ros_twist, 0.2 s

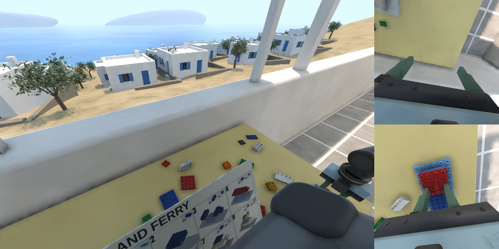R 149 -640 49, 0 -1 -100, -100 1 0, 36. L 463 369 398, 1 0 -100, 0 100 0, 110. Base. Head -31 37. Camera 196 -43 583, 69 -41 -60, -51 -86 0

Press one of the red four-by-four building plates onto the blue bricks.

right_twist: {linear: {x: -0.003, y: -0.070, z: 0.056}, angular: {x: 0.00, y: 0.00, z: 0.00}}
right_gripper: {position: 0.036}
left_twist: {linear: {x: 0.000, y: 0.000, z: 0.000}, angular: {x: 0.00, y: 0.00, z: 0.00}}
left_gripper: {position: 0.110}
cmd_vel: {linear: {x: 0.000, y: 0.000}, angular: {z: 0.00}}
head: {pan: 0.00, tilt: 0.00}
